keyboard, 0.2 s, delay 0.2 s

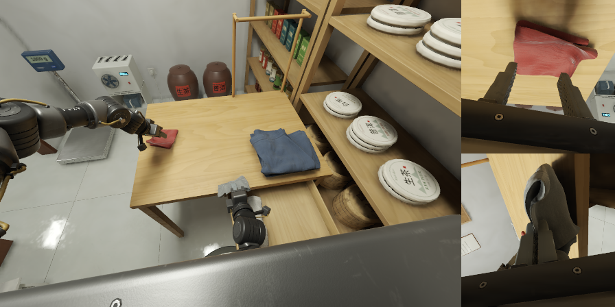R 13 618 279, -18 48 86, 9 88 -47, 3. L -350 614 549, 8 88 46, -99 0 16, 56. Base. Head -9 54. Camera 1503, 0 81 58, 100 0 0

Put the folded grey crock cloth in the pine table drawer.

R> d20 r1 s4 k1 x3
